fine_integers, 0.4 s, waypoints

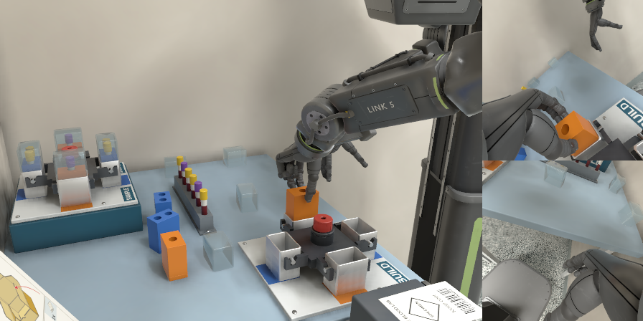R 118 -128 838, -39 22 -90, 92 1 -39, 81, tips 13 -10 103, 18 89 104, 3 90 105, -11 90 102, -24 88 86. L 276 201 934, -1 -1 -100, -39 92 0, 28, tips 12 -18 104, 20 -58 105, 6 -58 105, -9 -35 47, -18 -35 44. Base. Camera 383 956 1287, 1 -93 -36, -100 -1 0
11849,-12801,83788,-19413,-18698,1786,8060,1260,-1038,10328,1773,8902,10426,334,8964,10527,-1052,8993,10217,-2365,8786,8575,27630,20069,93390,6220,-30630,68,2750,1243,-1782,10441,1999,-5763,10543,583,-5822,10487,-868,-3480,4743,-1813,-3454,4359,0,0,0

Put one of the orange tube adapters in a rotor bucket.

11873,-12832,83776,-19441,-18743,1781,8060,1252,-1034,10329,1776,8898,10428,329,8961,10529,-1056,8989,10218,-2368,8783,8577,27565,20076,90199,6213,-30637,42,1316,1451,-3576,9960,1917,-4671,10252,531,-4949,10201,-837,-3444,4792,-1764,-3417,4390,12,-7,-2
